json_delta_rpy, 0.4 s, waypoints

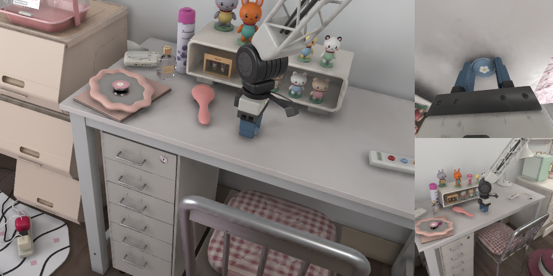R 785 70 16, 0 0 -100, -64 77 0, 41. Camera 75 593 618, 70 -39 -60, -44 -90 8

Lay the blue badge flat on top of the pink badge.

{"arm": {"position": {"x": 13.5, "y": 11.8, "z": 51.1}, "rotation": {"roll": -0.1, "pitch": 0.1, "yaw": -0.3}, "grip": 0.40}}
